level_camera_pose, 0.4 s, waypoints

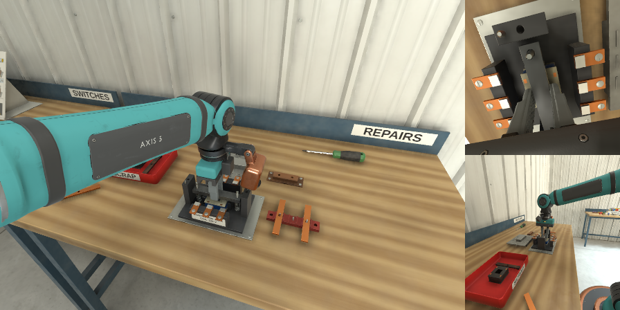R -49 453 460, 0 100 0, 31 0 95, 22. Base. Camera 515, -1 59 81, 100 2 0
R488613365500600500531500595022 B500500500

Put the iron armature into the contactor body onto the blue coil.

R488614365500600500531500595000
